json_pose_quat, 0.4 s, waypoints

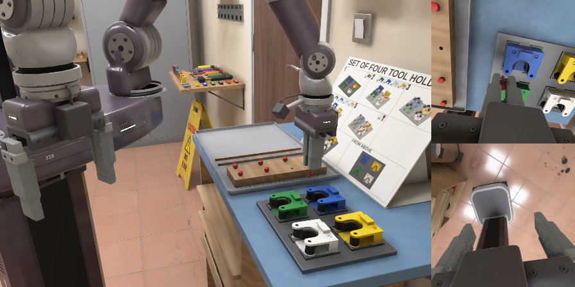R 312 -159 229, 0 0 -100, 0 -100 0, 94. L 433 335 102, 0 1 -100, 76 -64 -1, 11. Base. Camera 705 -377 444, -56 74 -37, 81 59 -4
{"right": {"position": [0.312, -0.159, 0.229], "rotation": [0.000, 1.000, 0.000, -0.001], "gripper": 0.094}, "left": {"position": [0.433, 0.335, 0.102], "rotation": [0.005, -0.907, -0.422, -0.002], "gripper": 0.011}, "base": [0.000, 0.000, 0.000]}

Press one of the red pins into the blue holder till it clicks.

{"right": {"position": [0.312, -0.159, 0.230]}, "left": {"position": [0.440, 0.329, 0.086], "rotation": [0.002, -0.907, -0.422, -0.003], "gripper": 0.000}}
